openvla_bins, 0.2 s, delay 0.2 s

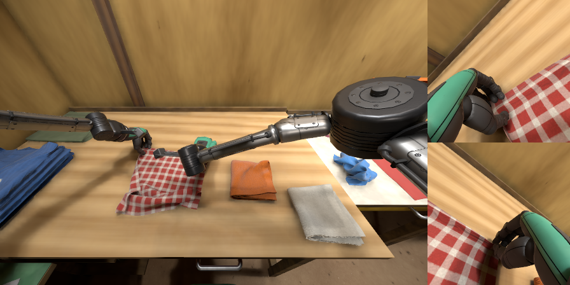R -44 53 569, 5 52 85, 15 -85 51, 0, tips 15 48 120, 19 58 125, 3 55 124, -12 52 122, -27 54 109. L -292 29 611, 0 73 68, -16 67 -72, 22, tips 15 -29 123, 21 -65 125, 4 -67 125, -13 -62 122, -27 -64 109. Base. Head 0 32. Camera 1261, 0 -75 -66

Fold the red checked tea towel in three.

128 128 128 128 128 128 0 128 128 128 128 128 128 128 128 128 128 128 128 128 128 128 128 130 127 128 128 128 0 129 123 125 128 132 126 128 131 128 128 131 128 128 130 128 128 128 128 128 128
